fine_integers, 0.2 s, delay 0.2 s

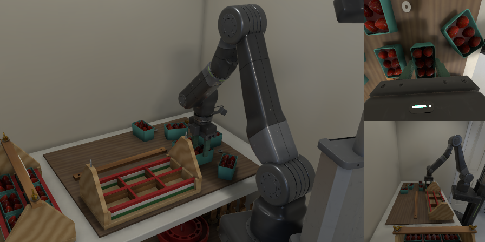R 501 75 77, 0 0 -100, -95 -30 0, 54. Base. Camera -676 552 834, 85 -29 -45, -29 -95 5
50112,7481,7743,25364,-18516,-4,5449,0,0,0

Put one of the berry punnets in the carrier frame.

50103,7458,16586,25375,-18523,8,4977,-4,-1,1
